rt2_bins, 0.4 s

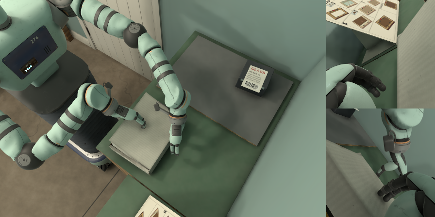R 514 40 103, 15 4 -99, 96 25 15, 65, tips 13 -1 105, 17 77 107, 3 76 105. L 681 64 51, 6 -8 -99, -57 82 -10, 43, tips 13 -11 104, 18 -67 105, 3 -67 105. Base. Camera 836 -151 925, -29 33 -90, 81 58 -5

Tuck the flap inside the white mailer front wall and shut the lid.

0 125 127 131 135 103 127 143 129 135 127 128 122 128 128 123 128 128 128 128 128 128 128 113 128 128 128 128 128 128 128 128 128 128 128 128
